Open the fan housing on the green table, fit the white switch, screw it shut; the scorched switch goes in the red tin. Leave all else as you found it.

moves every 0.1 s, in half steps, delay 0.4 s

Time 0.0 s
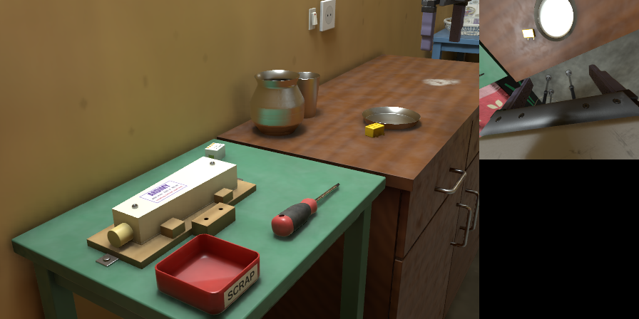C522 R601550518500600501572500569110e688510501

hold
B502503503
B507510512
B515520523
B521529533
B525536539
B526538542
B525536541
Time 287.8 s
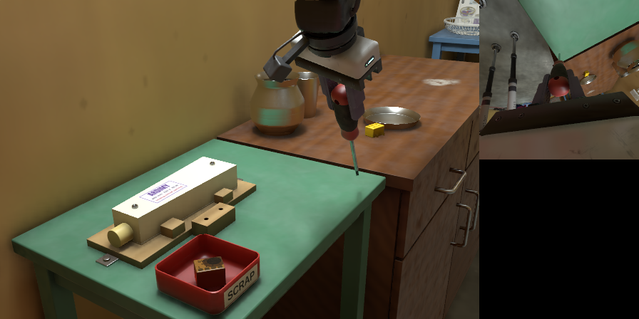C522 R537560433526585545433483572031e572499480

R463540476488498505500
R465542478488500505500
R465544482486500505500
R467546484486500503500
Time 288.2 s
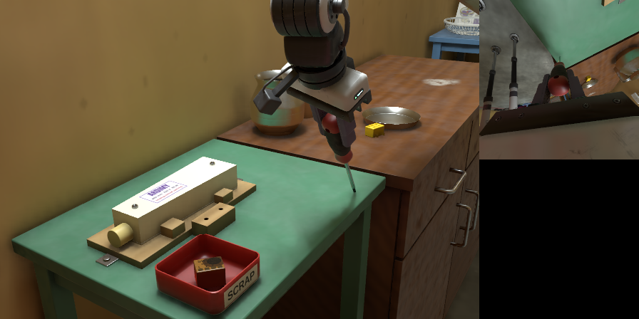C522 R532567429527585546433482572032e564502477

R471548486486500503500
R473552487486500503500
R477552489486500501500
R478552491488502499500
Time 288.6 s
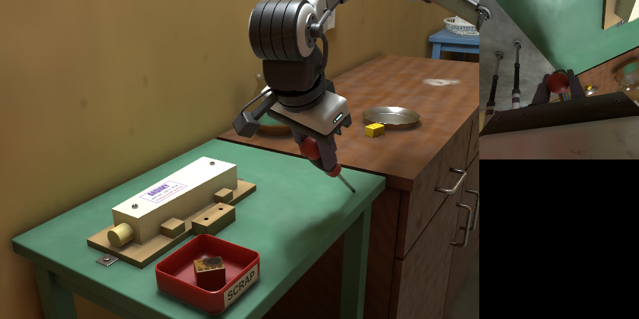C522 R526573426525587543432484572032e559506475

R480552493488502497500
R482552493486502497500
R486550493486502497500
R490544493486502497500
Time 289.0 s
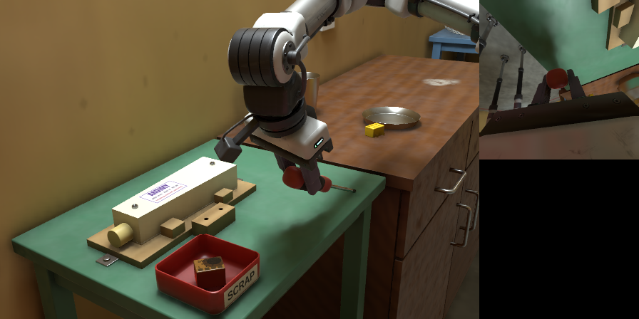C522 R520584423526589537432490572032e553515474

R494532496
R496522496492502504516
hold
R498504498494502504500
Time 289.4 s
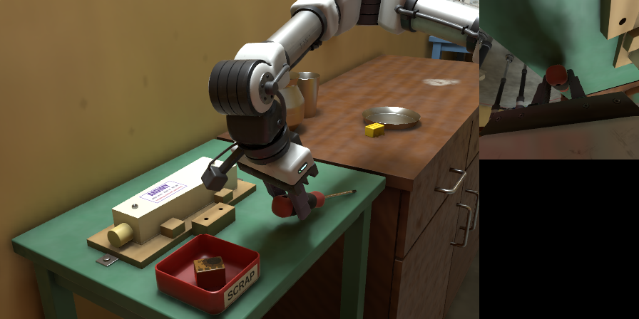C522 R516593422531589533432497573032e550522474

hold
hold
hold
R500500500
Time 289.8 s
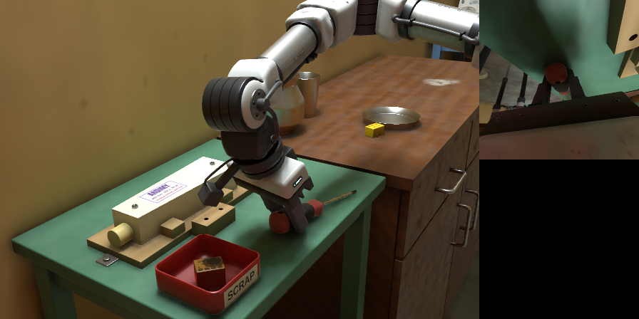C522 R516596422532589531432499573031e550524474

hold
hold
hold
R500488500
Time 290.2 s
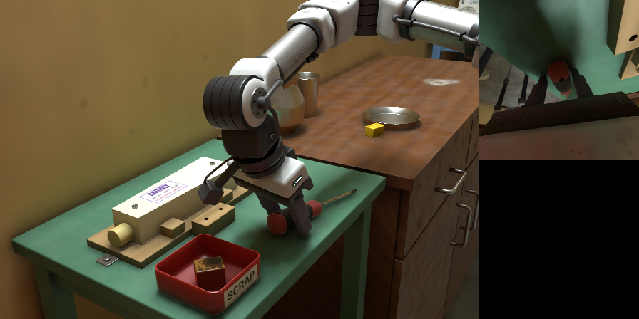C522 R516597421531590529432500574048e551524475

R500474500
R500466500
R500468500
R500468500
R500468500
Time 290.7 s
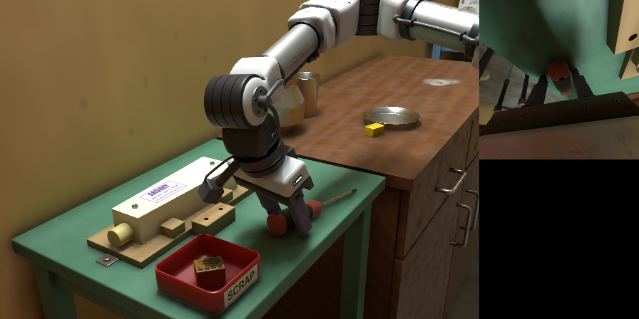C522 R516595421531591528432500574048e551523475

R502460498
R508450494e508466496
R523438483
R537430474
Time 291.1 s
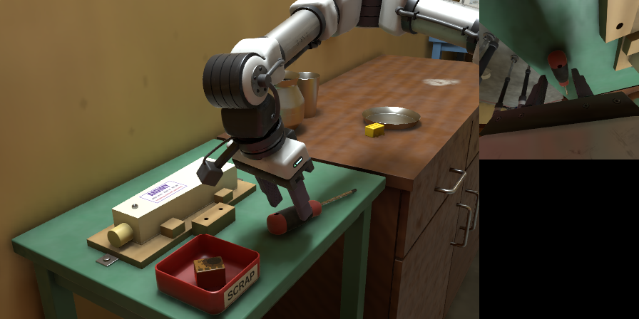C522 R516588421531591528432500574048e552520475

R548430466
R550432465
R546444468
R535458476
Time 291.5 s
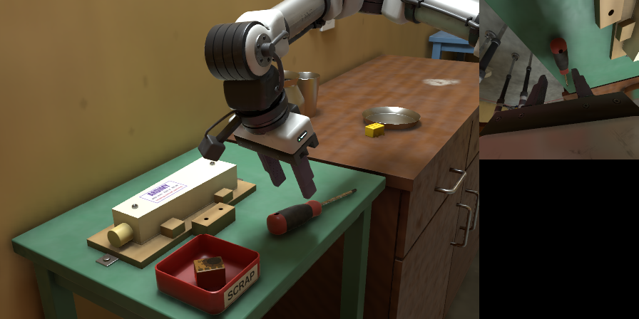C522 R519578419531591528432500574048e554512474

R521476487
hold
hold
hold
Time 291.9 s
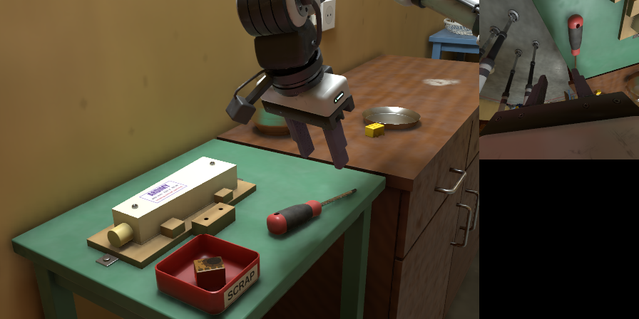C522 R528566413531591528432500573048e556507473

hold
hold
hold
hold
